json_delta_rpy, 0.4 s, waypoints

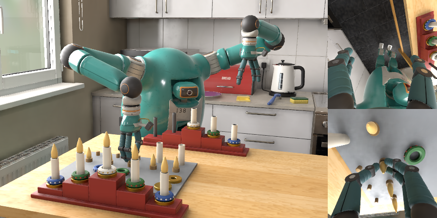R 404 -470 41, -1 1 -100, 40 -92 -1, 10, tips 0 -14 146, 12 12 147, -12 13 148. L 350 155 251, 1 0 -100, 19 -98 0, 126, tips 0 75 145, 12 -74 147, -12 -74 147. Base. Camera 1485 -1167 467, -78 60 -20, 61 79 1

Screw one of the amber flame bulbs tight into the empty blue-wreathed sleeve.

{"right": {"position": {"x": 0.0, "y": 0.0, "z": -0.2}, "grip": 0.00, "thumb": {"thumb_x": 0.0, "thumb_y": 6.0, "thumb_z": -2.3}, "index": {"index_x": 0.0, "index_y": -1.9, "index_z": -0.8}, "middle": {"middle_x": 0.0, "middle_y": -5.8, "middle_z": -2.2}}, "left": {"position": {"x": 0.1, "y": -0.3, "z": 0.0}}, "base": {"forward": 0.0, "left": -0.1, "turn_left": 0.0}}
